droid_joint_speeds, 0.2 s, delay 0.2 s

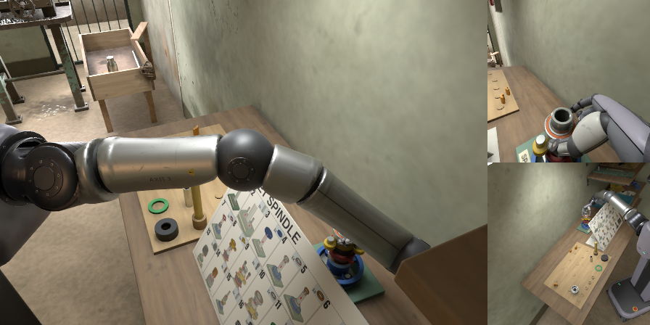R joints 146 73 -73 49 71 -84 -73, 235 -633 158, 31 57 -76, 88 -47 2, 33, tips 13 9 105, 12 72 105, 5 38 53, -8 36 47. Torso joints 845. Base. Camera -279 -522 730, 76 17 -62, 21 -98 -1

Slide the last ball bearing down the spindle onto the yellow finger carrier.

[-0.01, 0.22, -0.08, -0.74, -0.03, -0.32, 0.40, 0.37, 0.000, -0.051, 0.000, 0.000, 0.038, 0.000, 0.000, -0.008, 0.025, 0.000, -0.005, 0.020, 0.000, 0.000, 0.000, 0.00]
